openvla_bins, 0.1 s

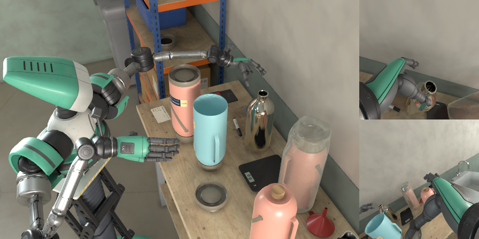R -71 54 1226, 54 -14 83, 84 14 -53, 96, tips 15 -36 106, 21 130 107, 4 131 108, -13 131 104, -30 124 85. L 341 -187 1814, 58 82 1, -70 50 -50, 96, tips 15 12 123, 24 -105 124, 6 -106 125, -10 -40 66, -21 -39 60. Camera 2393, -4 -74 -67

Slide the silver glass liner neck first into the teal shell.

128 128 128 128 128 128 255 128 128 128 128 128 128 128 128 128 128 128 128 128 128 128 131 132 128 128 128 128 255 128 128 128 128 128 128 128 128 128 128 128 128 128 128 128
